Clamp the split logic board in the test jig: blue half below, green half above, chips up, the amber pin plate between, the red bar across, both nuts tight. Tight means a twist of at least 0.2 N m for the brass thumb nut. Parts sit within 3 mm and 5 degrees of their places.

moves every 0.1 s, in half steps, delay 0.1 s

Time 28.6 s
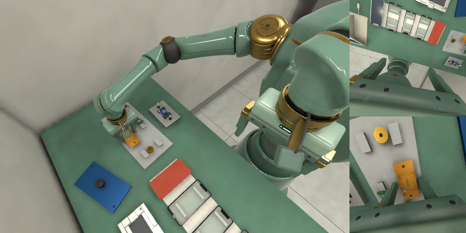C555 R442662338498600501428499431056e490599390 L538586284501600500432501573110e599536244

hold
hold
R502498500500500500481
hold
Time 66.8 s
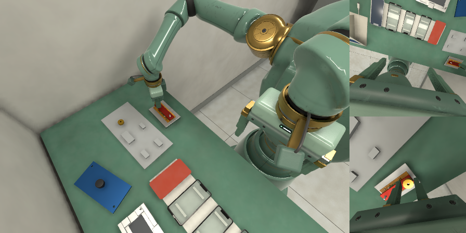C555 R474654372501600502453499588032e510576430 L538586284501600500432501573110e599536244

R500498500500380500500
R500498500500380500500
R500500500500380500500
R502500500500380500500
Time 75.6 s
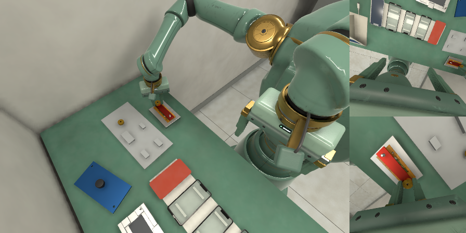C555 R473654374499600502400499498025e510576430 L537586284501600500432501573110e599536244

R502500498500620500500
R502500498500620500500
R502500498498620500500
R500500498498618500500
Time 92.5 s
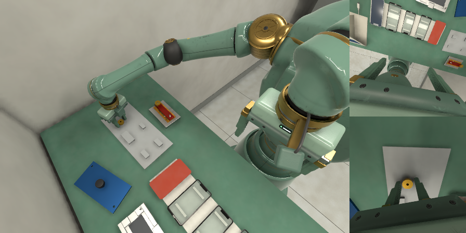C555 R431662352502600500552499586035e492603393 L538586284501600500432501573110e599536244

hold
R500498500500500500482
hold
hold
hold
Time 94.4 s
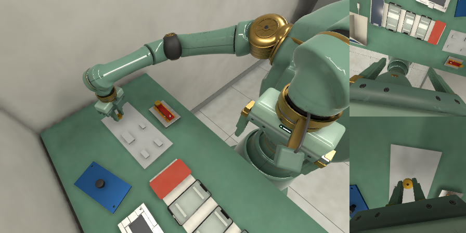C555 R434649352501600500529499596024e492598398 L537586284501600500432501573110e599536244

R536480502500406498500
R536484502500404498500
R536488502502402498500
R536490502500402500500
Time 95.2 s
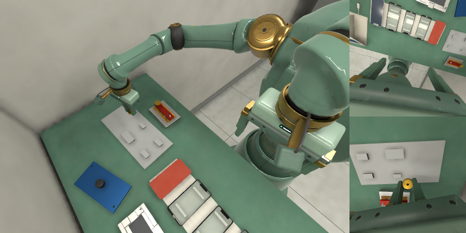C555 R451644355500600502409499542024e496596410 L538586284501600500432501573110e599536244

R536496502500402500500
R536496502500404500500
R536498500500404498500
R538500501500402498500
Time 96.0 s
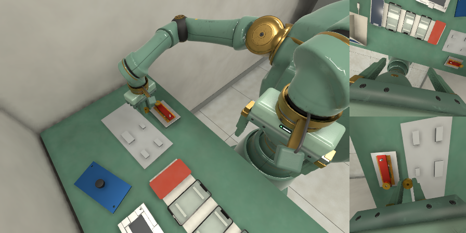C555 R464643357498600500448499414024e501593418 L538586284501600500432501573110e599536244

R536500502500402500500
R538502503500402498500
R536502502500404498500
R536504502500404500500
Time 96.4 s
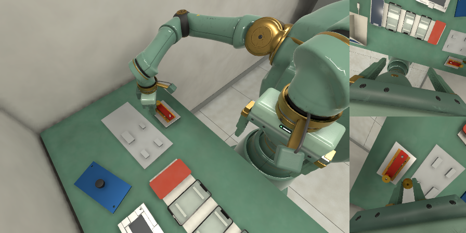C555 R470644357498600499519499402024e503590422 L538586284501600500431501573110e599536244

R534504502500406500500
R530504502500418500500
R524504502500432500500
R522504502500444498500
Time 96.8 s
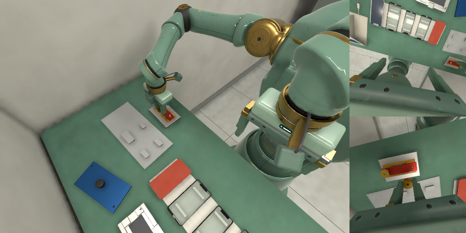C555 R476645356499600498575500433024e504586424 L538586284501600500432501573110e599536244

R518502501500452498500
R518504501500454500500
R518506501500456500500
R518508501500456500500
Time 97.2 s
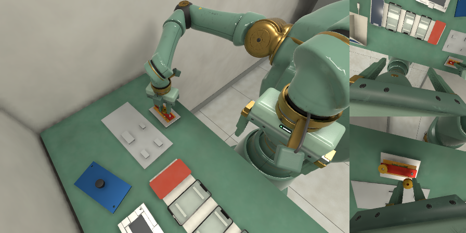C555 R480646356500600498594499465024e505584425 L537586284501600500432501573110e599536244

R516510501498458500500
R514516501498464500500
R510518501500472500500
R506512500500484500500
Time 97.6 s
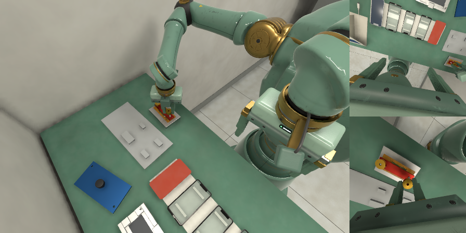C555 R484649355501600498600499494024e505583425 L538586284501600500432501573110e599536244

hold
hold
hold
R500500500
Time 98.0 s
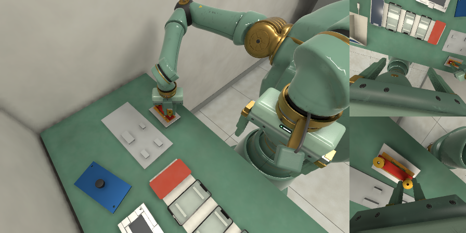C555 R484650355501600498600499498024e505583425 L538586284501600500432501573110e599536244

R500504500
R500506500
R500506500
R502506500
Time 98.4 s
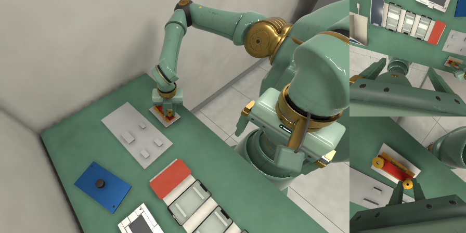C555 R484652355501600498600499498024e505584425 L538586284501600500432501573110e599536244

R502508500
hold
hold
hold
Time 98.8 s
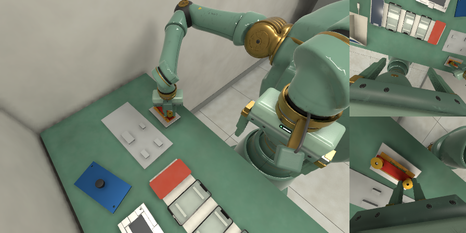C555 R484653355501600498600499498024e505584425 L537586284501600500432501573110e599536244

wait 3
R502502500
R502506500500508500500
R502506500500546500500
R502502500500588500500
R502502500500610498500
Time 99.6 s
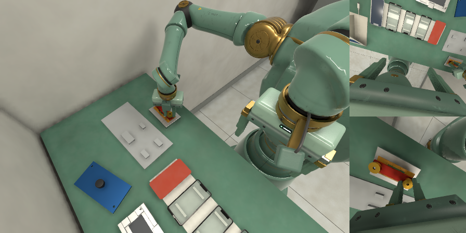C555 R484654356500600498594499466024e505585425 L538586284501600500432501573110e599536244

R502502498500614498500
R504502498500614500500
R504502498500614500500
R502502498500614500500
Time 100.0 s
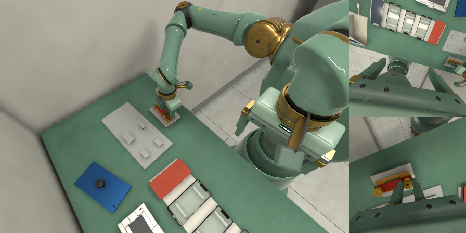C555 R484654357498600499537499407024e505586425 L537586284501600500432501573110e599536244

R502502498500614500500
R502502498500616500500
R502502498500616500500
R502502498498614500500
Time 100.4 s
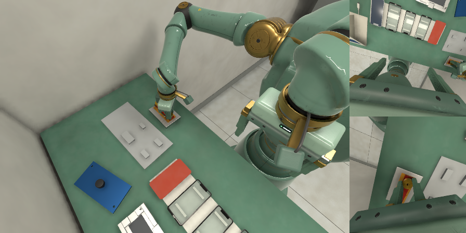C555 R485654358498600501454499411024e505586425 L538586284501600500432501573110e599536244

R502502498498614500500
R502502498500614500500
R502502498500614500500
R500502498500614500500
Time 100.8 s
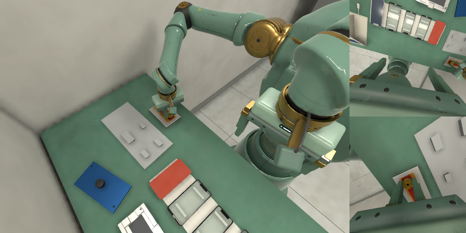C555 R487654358498600502403499475024e505586425 L538586284501600500432501573110e599536244

R500502498500614500500
R500502498500614500500
R500502498500616500500
R500502498500616502500
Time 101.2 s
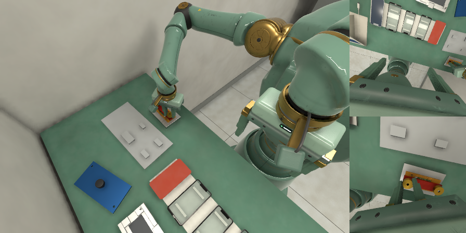C555 R488654356501600503417499556024e505586424 L538586284501600500432501573110e599536244

R500500498500614502500
R500500500500614500500
R500500500500614500500
R500500500500614502500
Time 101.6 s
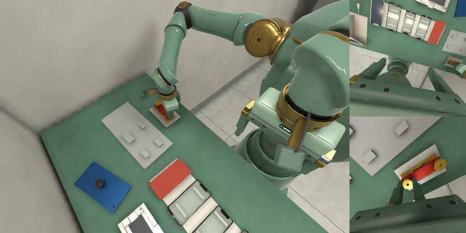C555 R487654355502600502487499599024e505586424 L538586284501600500431501573110e599536244

R500500500500614502500
R500500500500614500500
R500500500500606500500
R500500500500566502500
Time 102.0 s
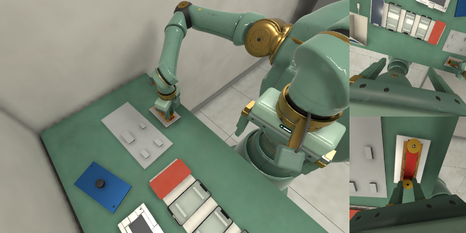C555 R485654354502600500564499577024e505585425 L538586284501600500431501573110e599536244

R500500500500524500500
hold
hold
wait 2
R502498500500466500515
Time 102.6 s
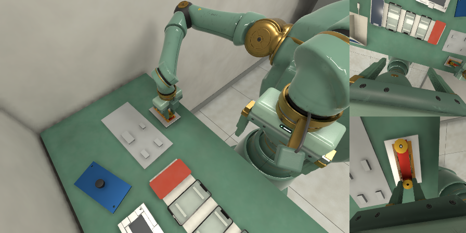C555 R485654354502600500572499569024e505585425 L538586284501600500432501573110e599536244

R502498498500428500508
R502498498500402500500
R502498500500388500500
R500500500500382500500
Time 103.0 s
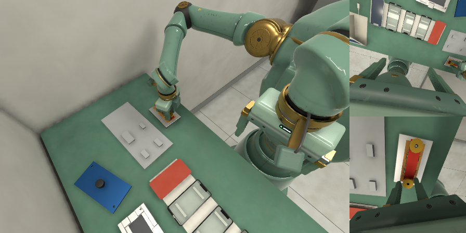C555 R486654354502600501524499597032e505585425 L538586284501600500431501573110e599536244

R500500500500382500500
R500500502500380500500
R500498502500380500500
R502498500500380500500
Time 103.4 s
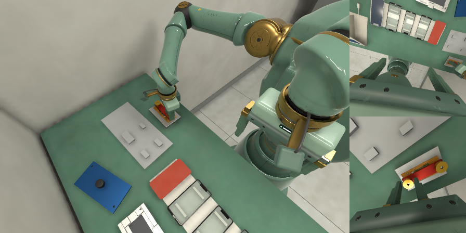C555 R487654356501600502440499580032e505585425 L538586284501600500432501573110e599536244

R502500500500380500500
R502500500500382500500
R500498500500382500500
R500498500500380500500
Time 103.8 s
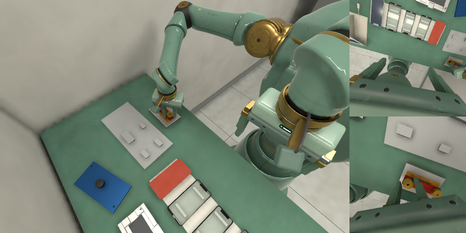C555 R487654357499600502400499504032e505585425 L538586284501600500432501573110e599536244

R502500502500380500500
R502500500500380500500
R500498500500380502500
R500498500500382500500
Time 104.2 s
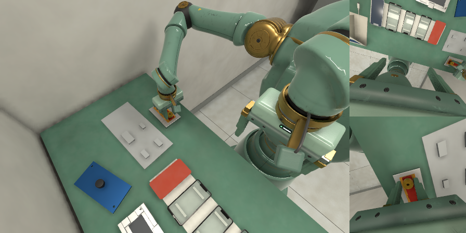C555 R486654358498600501435499424032e505586425 L538586284501600500432501573110e599536244

R500500500500382500500
R500500500500380500500
R502500500500380500500
R502498500500380500500
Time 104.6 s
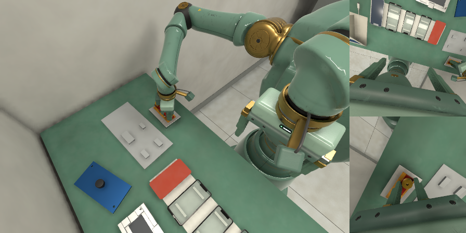C555 R484654357498600499518500402032e505586425 L537586284501600500432501573110e599536244

R500498500500380500500
R500498500500380500500
R502500500498384500500
R502500500498400500500
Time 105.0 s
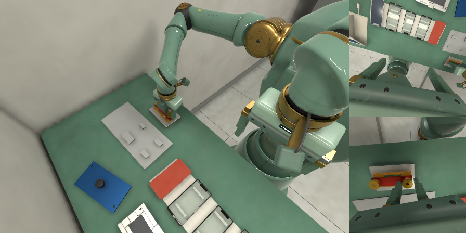C555 R484654356500600498588499453032e505586425 L537586284501600500432501573110e599536244

R500498500500424500483
R500498502500472500500
R500498500500522500500
R502500500500570500500
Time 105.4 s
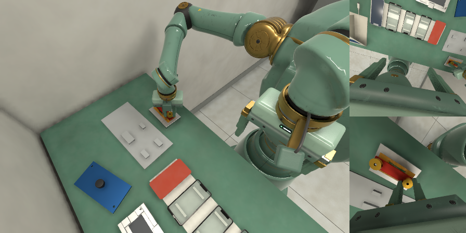C555 R484654355501600498599499490025e505586425 L537586284501600500432501573110e599536244

R502500500500604500500
R502500500500618500500
R502500500500620500500
R502500500500620500500
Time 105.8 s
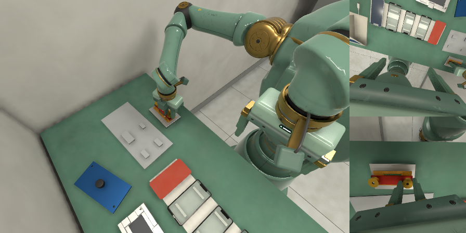C555 R484654356499600498565499424025e505586425 L537586284501600500432501573110e599536244

R502500500500620500500
R502500500500620500500
R502500498500618500500
R502500498500618500500
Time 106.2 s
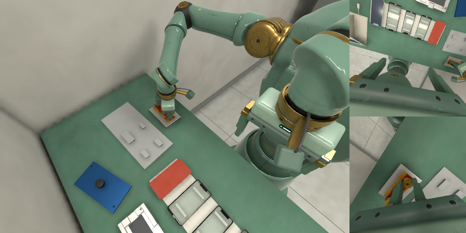C555 R485654358498600500482499402025e505586425 L537586284501600500432501573110e599536244

R502500498500620500500
R502500498500620500500
R502500498498620500500
R502500498498620500500
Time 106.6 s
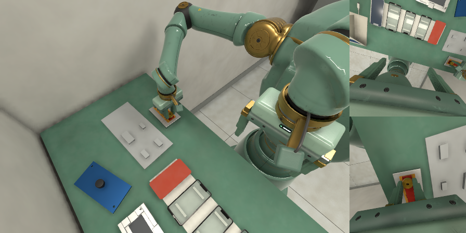C555 R486654358498600502412499452025e505585425 L538586284501600500432501573110e599536244

R502500498500620500500
R502500498500620500500
R500500498498618500500
R500500498498618500500
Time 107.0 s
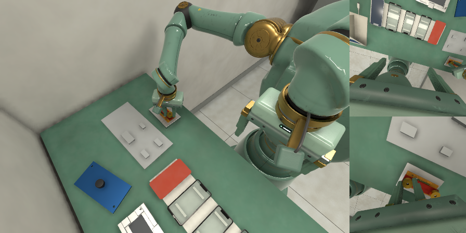C555 R488654357500600503408499538025e505585425 L538586284501600500432501573110e599536244

R500500498500620500500
R500500498500620500500
R500500498500620502500
R500500498500620502500
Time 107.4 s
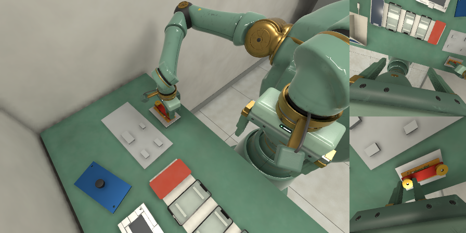C555 R487654355502600502472499596025e505585425 L538586284501600500432501573110e599536244

R500500498500620500500
R500500500498618500500
R500500500500610500500
R500500500500570500500
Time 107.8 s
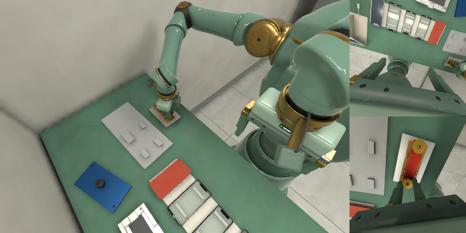C555 R486654354502600500556499583025e505585425 L538586284501600500431501573110e599536244

R500500500500526500500
hold
hold
R500500500500466502515
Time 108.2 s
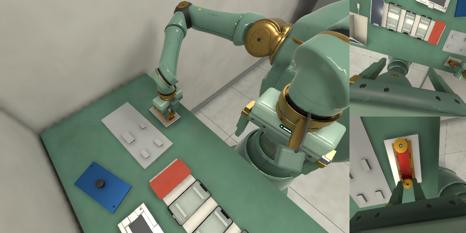C555 R485654354502600499572499569025e505585425 L538586284501600500431501573110e599536244

R500500500500430500507
R500500500500404500500
R500498500500388500500
R502498500500380500500
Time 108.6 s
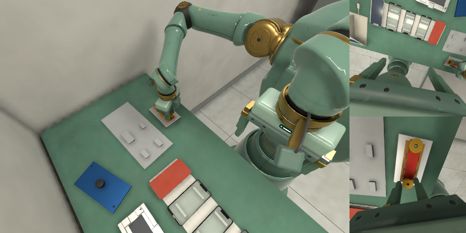C555 R486654354502600501525499597032e505585425 L537586284501600500432501573110e599536244

R502500500500380500500
R500500502500380500500
R500498502500380500500
R502498500500382500500
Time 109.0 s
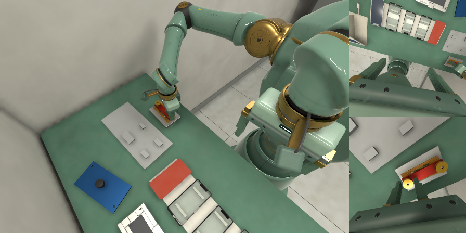C555 R487654356501600502440499580032e505585425 L537586284501600500432501573110e599536244

R502500500500382500500
R500500500500380500500
R500498500500380500500
R500498500500380500500
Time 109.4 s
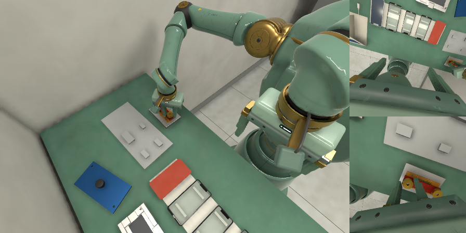C555 R487654357499600502400499504032e505586425 L538586284501600500432501573110e599536244

R500500500500380500500
R502500500500380500500
R502498500500382502500
R500498500500382502500
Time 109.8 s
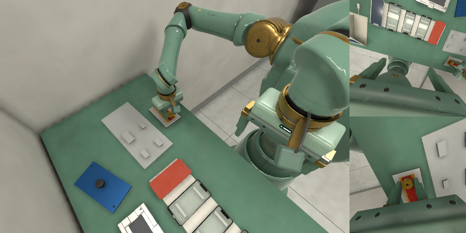C555 R486654358498600501435499424032e505586425 L537586284501600500432501573110e599536244

R500498500500380500500
R500500500500380500500
R502500500500380500500
R502500500500380500500
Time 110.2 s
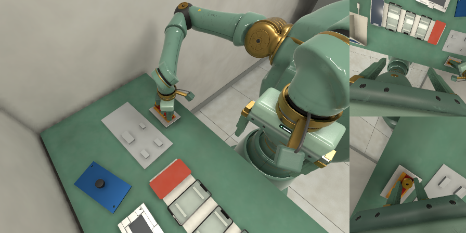C555 R484654357498600499518499402032e505586425 L537586284501600500432501573110e599536244

R502498500500380500500
R500498500500382500500
R500498500500384500500
R500500500500400500500
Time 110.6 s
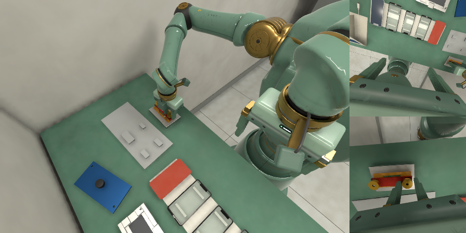C555 R484654356500600498588499452032e505587425 L538586284501600500432501573110e599536244

R502500500500424500483
R502500500500472500500
R502498500500522500500
R502498502500570500500
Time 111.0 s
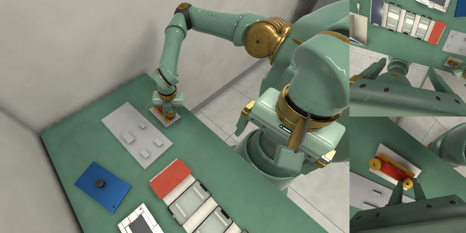C555 R484654355500600498599499489026e505587425 L537586284501600500432501573110e599536244

R502498500498602500500
R502498500500618500500
R502498500500620500500
R502500500500620500500
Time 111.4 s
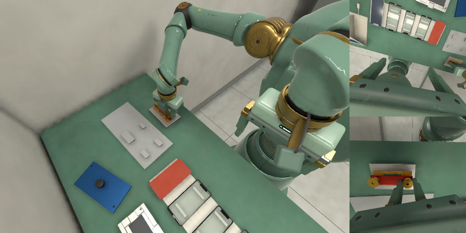C555 R484654356499600498565499424026e505586425 L537586284501600500432501573110e599536244

R502500500500620500500
R502500500500620500500
R502500500500620500500
R502500498500620500500
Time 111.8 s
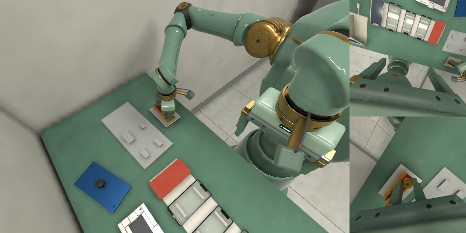C555 R485654358498600500482499402026e505586425 L537586284501600500432501573110e599536244

R502500498500620500500
R502500498500620500500
R502498498500618500500
R502500498500618500500
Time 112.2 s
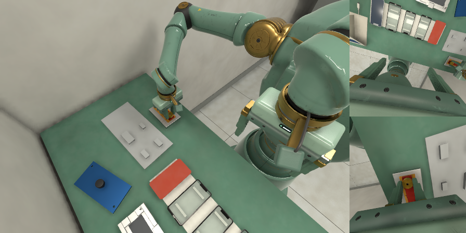C555 R486654358498600502412499452026e505586425 L538586284501600500432501573110e599536244

R502500498500620500500
R502500498500620502500
R502500498500620502500
R500500498500620500500
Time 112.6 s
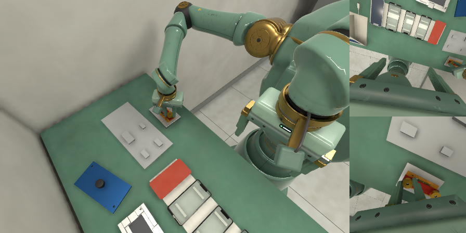C555 R488654357500600503408499538026e505586425 L538586284501600500432501573110e599536244

R500500498498620500500
R500500498498620502500
R500500498500620502500
R500500498500618500500
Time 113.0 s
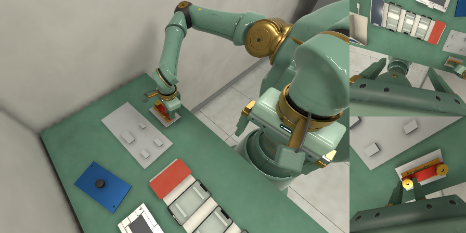C555 R487654355501600502472499596026e505585425 L538586284501600500431501573110e599536244

R500500498500618500500
R500500500500620500500
R500500500500612500500
R500500500500570500500
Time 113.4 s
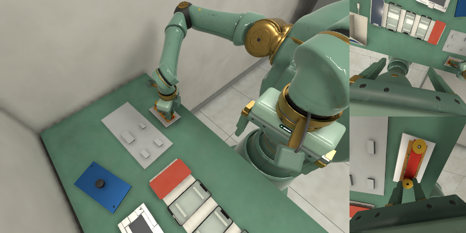C555 R486654354502600500556499583026e505586425 L538586284501600500431501573110e599536244

R500500500500526500500
hold
hold
hold
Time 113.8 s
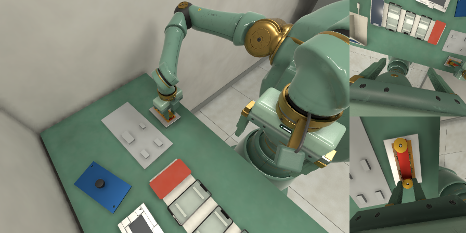C555 R485654354502600500572499569026e505586424 L538586284501600500432501573110e599536244

hold
R500500500500466500514
R500500500500428500506
R500498500500402500500
R502498502500388500500
